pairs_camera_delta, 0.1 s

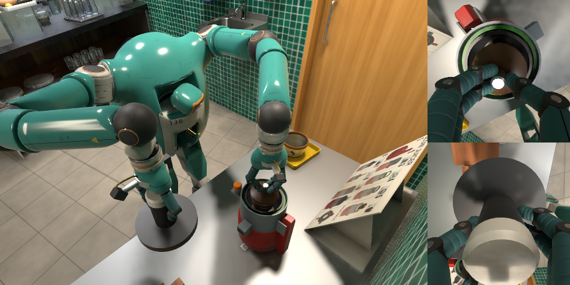R -114 147 576, 6 75 65, -72 -42 55, 43, tips 0 -30 145, 12 30 146, -12 30 146. L 143 122 709, 5 75 66, -99 11 -5, 8, tips 0 15 145, 12 -9 146, -12 -10 146. Base. Camera 802, -6 -76 -65

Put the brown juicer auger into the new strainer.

R: position x=+0 y=-1 z=+0 grip=-15 thumb thumb_x=+0 thumb_y=+32 thumb_z=-13 index index_x=+0 index_y=-29 index_z=-11 middle middle_x=+0 middle_y=-28 middle_z=-9 | L: position x=+1 y=+3 z=+4 grip=-8 thumb thumb_x=+0 thumb_y=-10 thumb_z=-4 index index_x=+0 index_y=+8 index_z=-3 middle middle_x=+0 middle_y=+8 middle_z=-3
